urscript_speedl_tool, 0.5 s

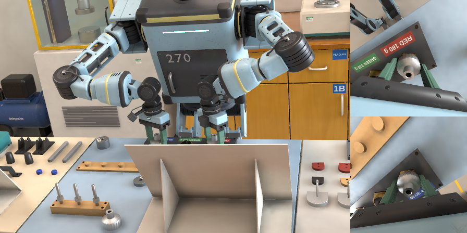R -166 828 1650, 0 100 0, -74 0 67, 56. L 38 827 1596, 0 100 0, 55 0 -84, 62. Base. Camera 862, -5 41 91, 99 12 0

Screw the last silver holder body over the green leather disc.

speedl(in_tool([0.000, 0.000, -0.022, 0.00, 0.00, 0.00]), a=5) # right
rq_move(97) # right
speedl(in_tool([0.001, 0.000, -0.022, 0.00, 0.00, 0.00]), a=5) # left
rq_move(97) # left
set_base([0.000, 0.000, 0.000])
